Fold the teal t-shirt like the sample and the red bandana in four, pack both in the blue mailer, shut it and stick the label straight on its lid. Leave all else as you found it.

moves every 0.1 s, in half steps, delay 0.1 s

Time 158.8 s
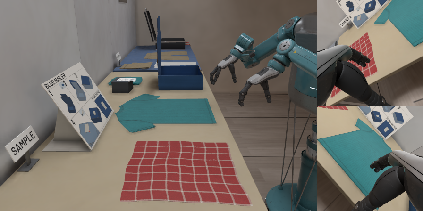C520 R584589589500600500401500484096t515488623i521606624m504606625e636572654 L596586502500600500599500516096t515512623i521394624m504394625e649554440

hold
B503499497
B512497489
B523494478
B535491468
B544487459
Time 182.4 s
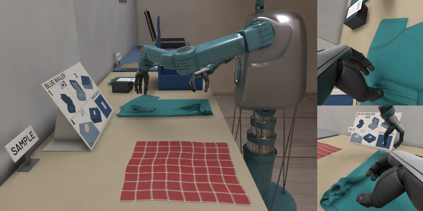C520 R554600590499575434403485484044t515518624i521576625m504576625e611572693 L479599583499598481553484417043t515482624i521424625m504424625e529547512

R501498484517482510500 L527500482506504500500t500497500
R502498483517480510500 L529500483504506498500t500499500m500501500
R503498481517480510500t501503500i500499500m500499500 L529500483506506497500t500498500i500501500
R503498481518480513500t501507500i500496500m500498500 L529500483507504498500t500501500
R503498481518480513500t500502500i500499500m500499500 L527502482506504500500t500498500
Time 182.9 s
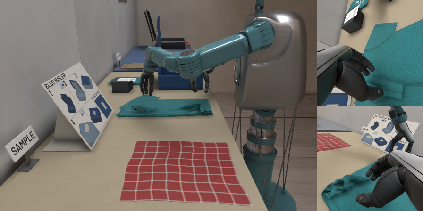C520 R555599586501584446409479465042t515519624i521575625m504576625e602568690 L487599579499599486549488414040t515480624i521426625m504425625e531548502

R503498481517480510500t500499500 L527500482506504500500t500494499i500503500m500501500
R502498480517482510500 L529500483506506500500t500498500i500501500m501500500
R502498480517482510500 L530500484504506498500t500495499i500503500m500502500
R502498480517480510500m500499500e460474482 L530500484504506498500t500501500i500501500m500500501
R502500483516482509500e461474483 L529500483506504497500t500502500m500502500
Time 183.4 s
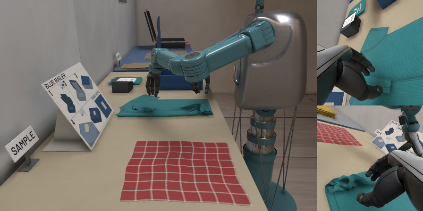C520 R556599582500592461419477446041t515519624i521574625m504575625e592564686 L495599575499600491545492411034t515476624i521428625m504426625e535549493

R503500481513482506500t500502500i500499500 L529502483504504498500
R503500479514476505500t500501500 L530504484504506498500
R503500476516474506500t500502500 L530508484503506500500t500499500i500501500
R502502474516474506500t500500501 L530512484503506500500t500494500i500504500m500501500
R503504476516474503500t500501500m500499500 L529514486503506500500t500499500i500501500m499500500
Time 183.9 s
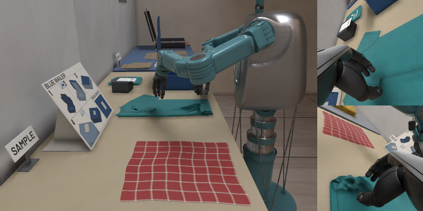C520 R556600577500597474433481428039t515520624i521573625m504574625e582557681 L502600571499600495541495409034t515478624i521429625m504428625e539550485

R503502476514476502500t500499500 L530518484504506498500t500496500i500503500m500502500
R503504476514476502500t500500499 L532520486504506498500t500502500i500499500
R503506476514476505500 L532522486503506500500
R504506474514476505500t500501500i500499500 L531522487503506500500t500502500
R506506473513476504500e470464456 L531524487501506499500
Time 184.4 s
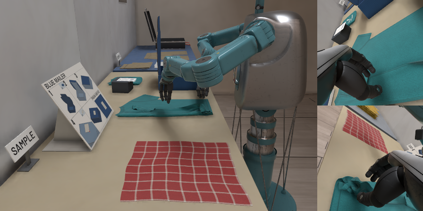C520 R557601571501599488452490413038t515520624i521573625m504573625e572548672 L511605567499600498536498407031t515476624i521430625m504430625e544551479

R504506474514478502500 L529524486501506499500t500498500i500502500
R502506477511480502500t500505500i500497500m500498500 L526524489503506500500t501494499i500504499m500501500
R503506481509484502500t500501500i500500501m500499500 L522520490503504500500t500499500i500501500m500501500
R502504486507488501500t500499500i500501500 L517514494t500501500i500499500
R501502493504492501500t500498500i500501500 L510508495501502499500
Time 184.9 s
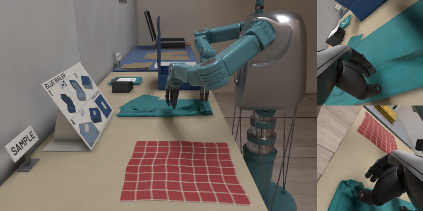C520 R558603565500600498469498405034t515523624i521572626m504572625e566541661 L517611564499600500531500405027t515473624i521433625m504431625e548552475

R501500496
L500500500
hold
hold
R494516489 L500512503
R489534476t500501500 L502526504e496506507
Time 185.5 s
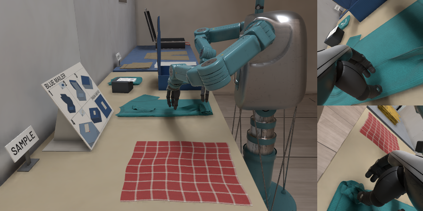C520 R558603564500600500471500404036t515521624i521572625m504572625e565540659 L518612564500600500531500405030t515475624i521431625m504431625e549552474

R489542476503502500500i500499500m500499500 L500530503
R491542483t500502500i500498500 L499526501
R495546490t500504500i500497500 L501522501
R498546496t500501500i500499500m500499500 L501518501
R501530499 L500512500
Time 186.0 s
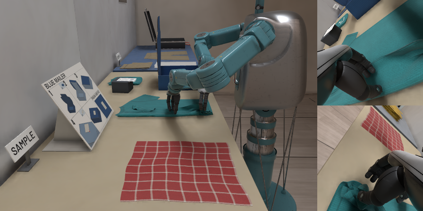C520 R556613560500600501470501405033t515523624i521570625m504571625e565546653 L518618564500600500531500405030t515475624i521431625m504431625e549554475

hold
hold
Rt500502500i500498500m500498500
Rt500505499i500496499m500499500
Rt501511497i500493498m500497499 Lt500501501
Rt501514497i500491498m500496499
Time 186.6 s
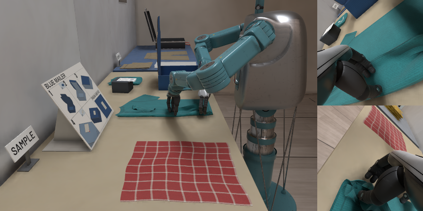C520 R556617560500600501470501405029t515525624i521569625m504569625e566549652 L518620564500600500531500405030t515475624i521431625m504431625e549555476

Rt501513497i500492498m500495499
Rt501514496i499490498m500494499
Rt501513495i499491497m500494498
Rt501509497i500493498m500495499 L500502500
Rt501507498i500494498m500495499
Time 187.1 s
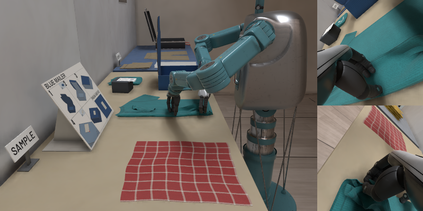C520 R556617560500600501470501405000t517544619i520555622m504562623e566549652 L518620564500600500531500405030t515476625i521431625m504431625e549555476

hold
Rt501509497i500491498m500496500
Rt501510496i500490497m500496499
Rt501512495i499489496m500495499
Rt502513494i499488495m500495498 Li500499500
Rt502514494i499487495m501495499 Lt500500499
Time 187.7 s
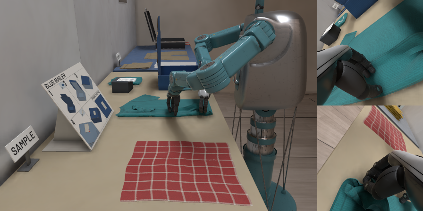C520 R556617560500600501470501405000t516547619i521554623m504556623e566549652 L518620564500600500531500405030t515476625i521431625m504431625e549555476

Rt502515493i499486494m501494498
hold
Rt502516493i498486494m500493498 Lt500501500
hold
Ri499485493m500493497 Lt500498500i500501500
Rt503518491i499484493m500492496 Lt500494499i500503499m500502499
hold
Rt503518491 Li500503500m500502500
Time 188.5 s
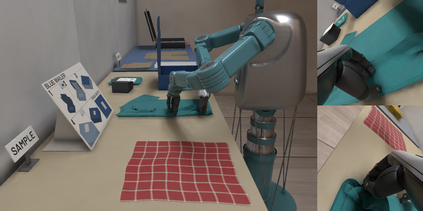C520 R556617560500600501470501405000t515547621i519554624m504555624e566549652 L518620564500600500531500405026t515473624i521432625m504432624e549555476

Ri501483493 Lt500499500i500501500
Lt500501501m500500501
hold
Rt503518491
Lt500501500i500500501m500501500
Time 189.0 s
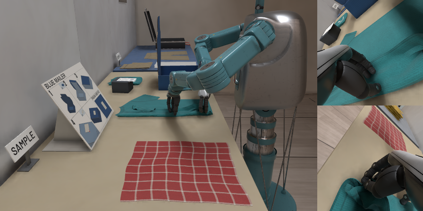C520 R556617560500600501470501405000t516548620i525552624m503554624e566549652 L518620564500600500531500405024t515472624i521433625m504433625e549555476

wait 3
Rm501493497
hold
hold
Rm501493497
hold
R500498500497500500500 Lt500501500
R500492503494500500500m501493497
R503484506492502500500 L500502500
R506478505487504499500
R509476508482504499500i495485493 L500502500
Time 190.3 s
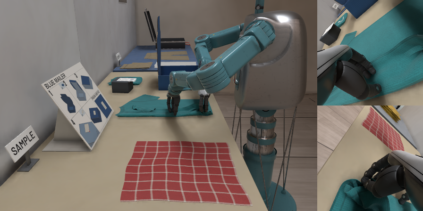C520 R556615560500600497470497405000t516548620i525552624m504554624e566549655 L518620564500600500531500405025t515473624i521434625m504433625e549555476

R510476512479506500500t502518491 L500502500499498499500
R515482513476506500500
R515488513475504501500i496484492
R513492515473502500500i496483492m501492496 Li500499500
R515496516472502499500
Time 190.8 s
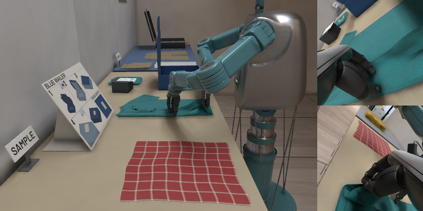C520 R559610562499597478466479409000t516549621i523553625m504554624e573556667 L518620564500600500532500405025t515473624i521434625m504433625e549555476

R516498518473504500500
R516500515476504500500
R513500512482502499500
R510500509486500501500
R507500507492500500500
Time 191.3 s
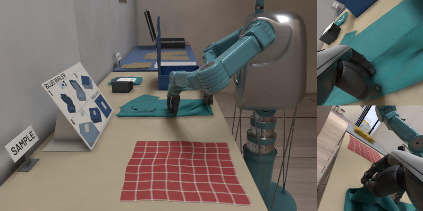C520 R563609565499590457463459416000t516549621i525551624m504554624e584565677 L519620564500600500532500405025t515473624i521433625m504433625e549555476

R503502503496500499500
hold
hold
L500502500
hold
R500496497
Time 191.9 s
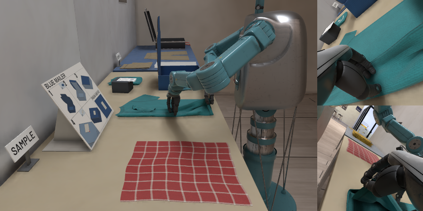C520 R564609566499588453463456418000t516549621i525551624m504554624e586566679 L518620564500600500532500405025t515473624i521433625m504433625e549555476

R500490494501500501500
R499484489504502501500
R498480482506502500500
R497480476507500498500e475488474
R497484476506500500500e476488476
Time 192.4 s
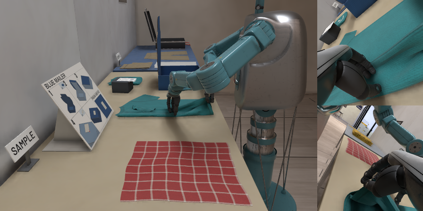C520 R564606563498590456463458417000t516549621i525551624m504554624e585566677 L519620564500600500532500405025t515473624i521433625m504433625e549555476

Re488496486
R500498497
hold
hold
hold
R500500500501496501500
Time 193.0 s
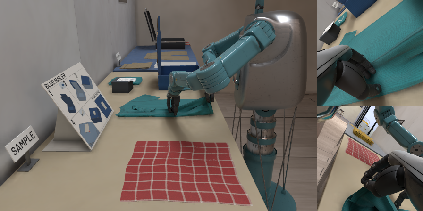C520 R564604561498590457463460416000t516549621i525551624m504554624e581564674 L518620564500600500531500405025t515473624i521434625m504433625e549555476

R500500497504492504500
R498500493506488505500
R497502489509484505500
R498504485510478507500
R498504482510476509500
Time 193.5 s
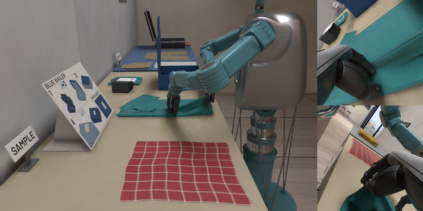C520 R563604560499592461471462412000t516549621i525551624m504554624e576558671 L519620564500600500532500405025t515473624i521434625m504433625e549555476

R497506476510474509500
R496508472509476508500
R498508482500484506500
R500508497492494503500
R501506520484504499500
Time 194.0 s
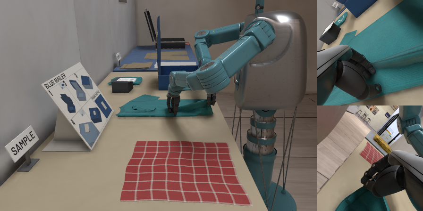C520 R563606554499594467492467406000t516549621i525551624m504554624e566543660 L518620564500600500532500405025t515473624i521434625m504433625e549555476

R502506534478510494500
R505508542476514494500
R506510544476514494500
R505514542476514494500
R503520538474512493500
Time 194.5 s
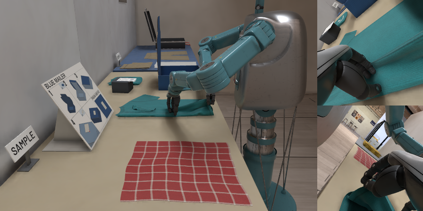C520 R564608562498587450484451415000t516549621i525551624m504554624e577556674 L519620564500600500532500405025t515473624i521434625m504433625e549555476

R505528537476512491500
R504532534477512493500
R504532528480510492500
R504530522483508492500
R502524515488506495500
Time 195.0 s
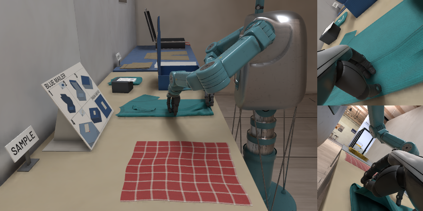C520 R565614571498574433471435429000t516549621i525551624m504554624e589565682 L519620564500600500532500405025t515473624i521434625m504433625e549555476

R502518510491504498500
R500510506
hold
hold
hold
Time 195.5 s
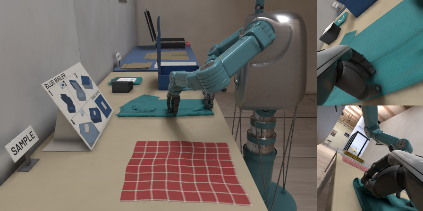C520 R565618573497569428467431435000t516549621i525551624m504554624e591568683 L518620564500600500532500405025t515473624i521434625m504433625e549555476

R500502506
R501502514500502497500 L500502500500502500500m500499500
R501502517t501512495i495489495m501494498 L500500500i500499500
R499500513t500498501i496497499m501500500 Lt500501500
R499500507t499488504i498504501m500504501 L500498500501500501500i500498500
R500500506t499488504i500503500 Lt500501501m500499501
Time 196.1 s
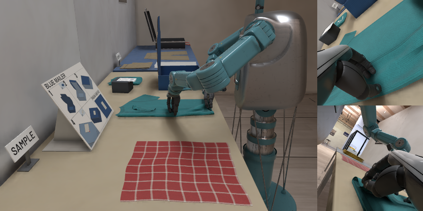C520 R565618576498570428466432435000t516548621i522554625m504554625e592566685 L519620564500600500531500405025t515473624i521433625m504433625e549555476

Rt499485503i500506500m500507501 L500496500
Rt500493501i499503500m500502500 L500494500
R500498500t500494500i499506500m500505500 L499492499
R500498503t500500499i500502500m500501500 L500492500
R500498503t500496500i500506500m500505500 L500490500i500501500
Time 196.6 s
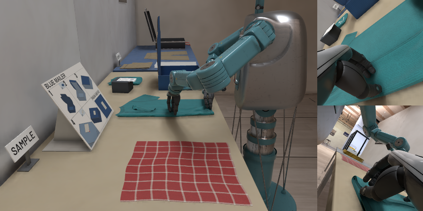C520 R565618576498570428466432435012t515533625i521559625m504560625e592566685 L518619564500600500531500405027t515474625i521432625m504432626e549554475

R500496503503500500500t500499500i500502500m500501500 L499490501
R499492504511500499500t500496500i500504500m500503500 L496488502
R496488507520500499500m500502500 L494486503m500501499
R491482513525502499500 L490482505
R488478519528502499500 L485478508t500499499
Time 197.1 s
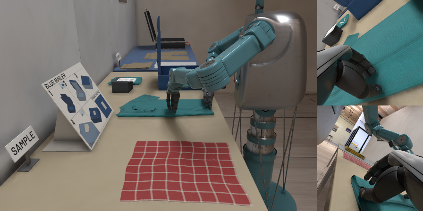C520 R565617578498575434466437430020t515529624i521565625m504564625e592563687 L518616565500600500531500405027t515474625i521433625m504432626e549553475

R486470525530502497500 L478472510
R482464529530502497500 L474470511i500499500m500499500
R479460532531502499500 L469466513i500501500m500500501
R478460534530500497500 L468464514
R478460534527500497500 L468464514m500501500
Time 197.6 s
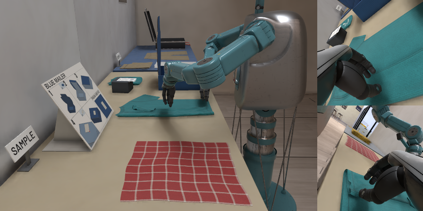C520 R561609586498590456463458417022t515528624i521565625m504565625e589551691 L512608567500600500531500405026t515473624i521432625m504432625e545551478

R479464529523502499500 L469468513
R484472523517502499500 L478476510t500498500i500501500m500502499
R490480517513500498500 L483484506t500499500m500501500
R492488509 L493492505t500498500i500501500m500501500
Lt501495499i500504499m500502499
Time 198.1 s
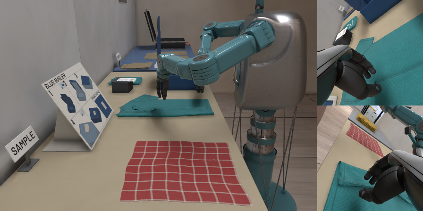C520 R556601593499596473462475411022t515528624i521565625m504565625e583532691 L505601570500600500531500405023t515472624i521434625m504434625e542549482

R500500500 Lt500501500i500499500m500499500
hold
Lt500503501
hold
B500496495
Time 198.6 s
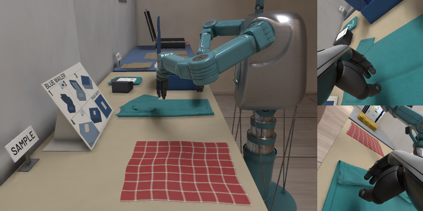C520 R556601594499597474462476411022t515528624i521565625m504565625e583530691 L505601570500600500531500405024t515472624i521434625m504434625e541549482

B500485481
B500473464
B499466456
B499469460
B500481475
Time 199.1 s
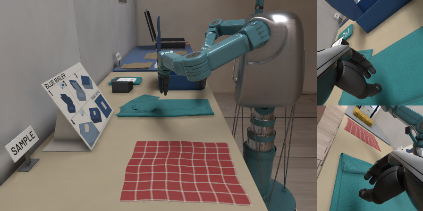C520 R561601611497597474454476415022t515528624i521565625m504565625e597530705 L508601592500600500522500402024t515473624i521434625m504433625e537549500

L498500493500500500500
hold
hold
hold
L500500503
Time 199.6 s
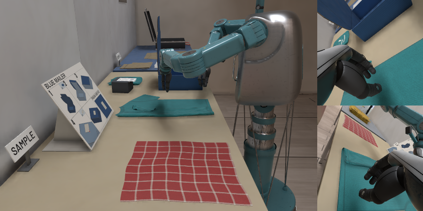C520 R564601618496597475450476417022t515528624i521565625m504565625e604531711 L510601601500600500518500402024t515473624i521433625m504433625e535549509

hold
hold
hold
R501500501503498500500 L493500510500498500500
R504502501504496501500 L483500522500494500500
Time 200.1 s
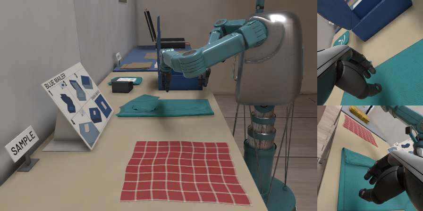C520 R564601618496597474450476417022t515528624i521565625m504565625e604531711 L510601602500600500518500402024t515473624i521433625m504433625e535549509

R506506500506492500500 L472502537500490500500
R507508501508490500500m500501500 L465504547500486500500
R506510503511488499500 L457506556500484500500
R507512501514486499500t500499500i500501500 L452508562500482500500
R507516501514486499500 L449512565500480500500
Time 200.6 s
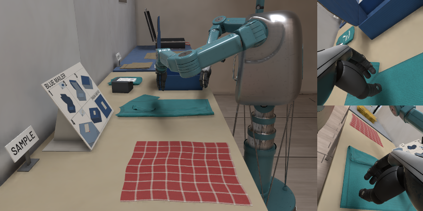C520 R565602618498598481457482412023t515528624i521565625m504566625e600525708 L503602612500600500527500404024t515473624i521433625m504433625e531552520

R506518500514486499500 L449514565500480503500
R503520500511486499500 L451516563500480503500
R501522499511486499500e471476463 L452518562501482501500
R500526500511486499500e477494471 L453526560501484501500
R499528501510488501500e482504478 L456532557500484503500
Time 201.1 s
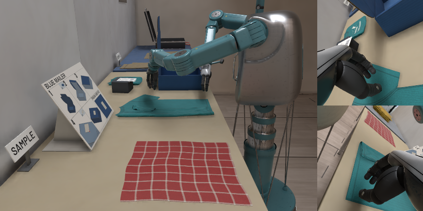C520 R567607619500600492469492405024t515527624i521566625m504566625e592517699 L490605628501600500543499410024t515473624i521433625m504433625e529554541

R497528500507490501500e483510480 L460536553500486503500
R497526500507490501500e488516486 L465534544500488503500
R497522500506492500500e493518493 L473528532500492503500
R499516499503494500500e497516500 L481520524501494501500
Re499514499 L489510512
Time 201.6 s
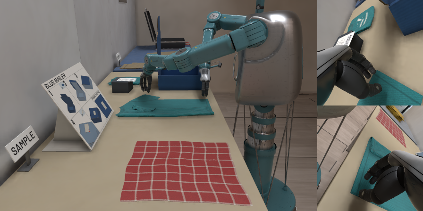C520 R566614619500600499478499402024t515527624i521566625m504566625e588520694 L480614641500600500553499415024t515473624i521433625m504433625e532555561

hold
R500500500 L500500500
hold
hold
hold
